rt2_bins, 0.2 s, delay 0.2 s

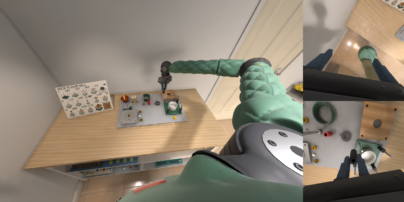R 750 -467 235, 0 0 -100, 5 -100 0, 20. L 588 556 633, 0 0 -100, 0 -100 0, 110. Base. Head -26 45. Camera 135 -35 811, 63 -31 -71, -44 -90 0

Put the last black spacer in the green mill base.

0 127 124 124 128 128 128 255 129 128 128 128 128 128 0 128 128 128 128 128
